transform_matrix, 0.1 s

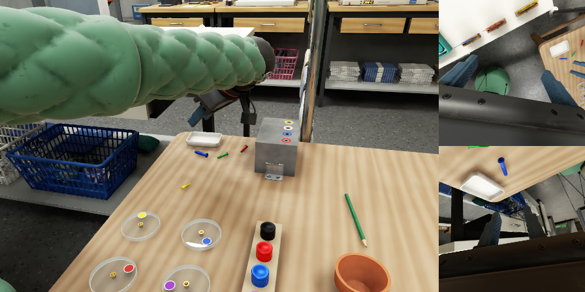R 805 -410 106, -19 66 -73, -96 -28 0, 39. L 865 -96 355, 0 0 -100, 0 -100 0, 110. Camera 444 -994 407, 51 71 -49, 81 -59 -3
right matrix: 0.200 -0.961 -0.192 0.805 -0.703 -0.277 0.655 -0.410 -0.683 0.004 -0.731 0.106; gripper: 0.039
left matrix: 1.000 0.001 -0.001 0.865 0.001 -1.000 0.002 -0.096 -0.001 -0.002 -1.000 0.355; gripper: 0.110

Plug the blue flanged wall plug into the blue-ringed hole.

right matrix: 0.203 -0.961 -0.187 0.805 -0.713 -0.276 0.645 -0.410 -0.672 0.003 -0.741 0.069; gripper: 0.023
left matrix: 1.000 0.001 -0.001 0.865 0.001 -1.000 0.002 -0.096 -0.001 -0.002 -1.000 0.356
